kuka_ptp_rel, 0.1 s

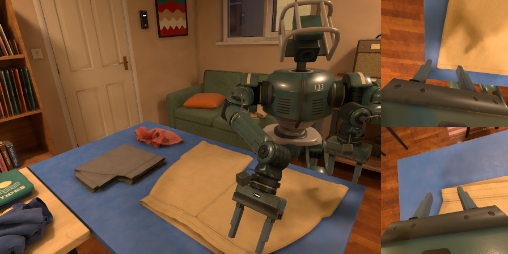R joints 94 7 -105 36 -107 65 -118, 744 -173 848, 54 -25 -80, -42 -91 0, 60. L joints 94 35 -89 110 94 -92 43, 415 107 846, 1 0 -100, -52 -85 -1, 60. Torso joints 245. Base. Camera 1179 -152 1311, -88 -28 -37, -28 96 -6

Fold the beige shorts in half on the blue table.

R: PTP_REL {A1 -0.06, A2 -0.01, A3 -0.02, A4 -0.02, A5 -0.02, A6 -0.05, A7 0.03}
L: PTP_REL {A1 -0.14, A2 -0.10, A3 -0.05, A4 -0.26, A5 0.06, A6 -0.01, A7 -0.21}
